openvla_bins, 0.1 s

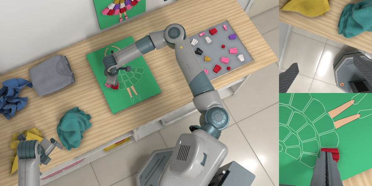R -138 -58 1760, 1 34 94, -16 93 -34, 2. L -396 294 1361, 1 34 94, 59 -76 27, 128. Base. Camera 2479, -1 -34 -94

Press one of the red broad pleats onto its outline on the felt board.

128 127 124 128 128 128 12 128 128 128 128 128 128 255 128 128 128
